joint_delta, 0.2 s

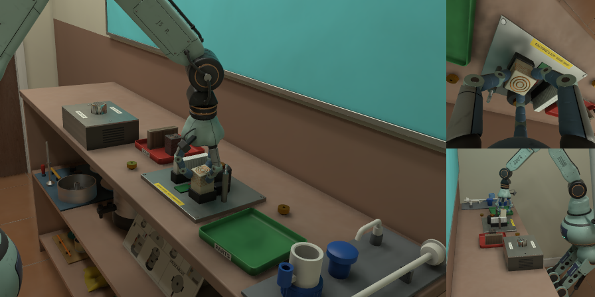R joints 13 18 109 14 40 -115, 455 -78 83, 11 10 -99, -3 99 10, 41, tips 0 -27 145, 25 14 146, -25 14 146. Torso joints 243. Base. Camera -60 -831 502, 56 74 -36, 81 -58 6

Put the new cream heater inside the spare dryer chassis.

R502501502502497496485t500510497i485492495m515494494 B500500500
